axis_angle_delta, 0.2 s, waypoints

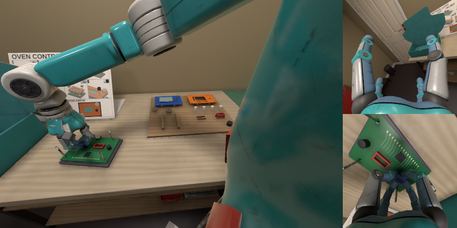R 514 -107 39, 2 -3 -100, 85 53 0, 19, tips 0 -15 121, 12 0 121, 0 17 122, -14 0 122. L 345 406 368, 95 -31 -7, -29 -94 17, 126, tips 0 73 123, 73 0 123, 0 -73 123, -73 0 123. Base. Head -55 36. Camera 127 -72 343, 46 -66 -59, -82 -57 0

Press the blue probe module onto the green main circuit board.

right position: -0.1 0.0 0.3; rotation: 0.46 -0.89 -0.01 0.2; gripper: 0.4; thumb: 0.0 2.8 -2.1; index: -3.7 0.0 -3.5; middle: 0.0 -4.0 -3.5; ring: 3.9 0.0 -3.7
left position: -0.1 0.0 0.0; rotation: -0.06 -0.99 -0.09 0.1
base: 0.0 0.0 0.0
